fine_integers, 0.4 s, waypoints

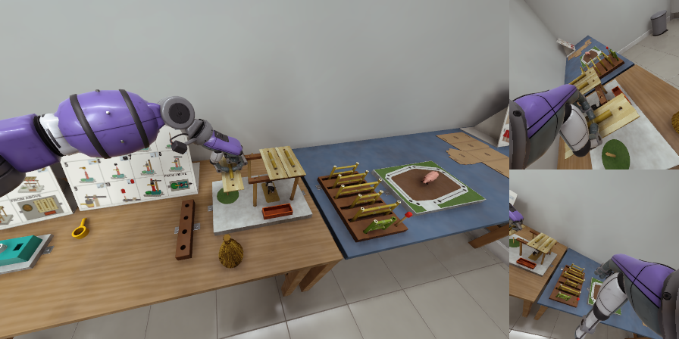R 274 -400 471, 0 0 -100, 100 0 0, 96, tips 15 -12 123, 21 106 124, 4 106 125, -13 107 122. L 518 72 182, 0 1 -100, -25 97 1, 1, tips 18 -34 106, 19 -56 108, 7 -45 64, -10 -42 57. Base. Head 0 45. Camera 154 0 551, 71 0 -70, 0 -100 0
27361,-40004,47117,-22205,-22218,-38,9600,1494,-1204,12306,2112,10566,12424,394,10633,12532,-1255,10669,12162,51838,7193,18195,3990,-31159,-103,123,1762,-3428,10618,1896,-5621,10763,659,-4479,6397,-976,-4215,5690,0,0,0,15,7798

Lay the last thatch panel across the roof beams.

27373,-40025,47113,-22203,-22212,-51,9600,1492,-1200,12307,2113,10562,12425,393,10631,12533,-1256,10666,12164,55769,323,20585,3372,-31317,-53,0,1824,-3707,10443,1954,-5256,10584,661,-4488,6398,-971,-4137,5765,2,8,1,8,7799
